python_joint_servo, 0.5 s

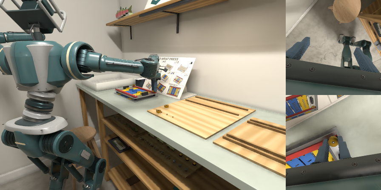R joints 62 71 -57 86 -100 95 61, 456 -474 55, 0 0 -100, -75 -66 0, 23. L joints -12 116 27 111 118 -93 30, 365 370 236, 0 0 -100, 0 -100 0, 110. Torso joints 369. Base. Camera -602 -725 327, 92 29 -28, 29 -96 -3
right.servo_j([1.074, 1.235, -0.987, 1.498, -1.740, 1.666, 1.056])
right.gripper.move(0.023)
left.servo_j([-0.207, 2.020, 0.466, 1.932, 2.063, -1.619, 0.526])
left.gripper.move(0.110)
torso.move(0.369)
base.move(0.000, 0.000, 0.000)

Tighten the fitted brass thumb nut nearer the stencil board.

right.servo_j([1.072, 1.235, -0.984, 1.498, -1.741, 1.667, 1.109])
right.gripper.move(0.033)
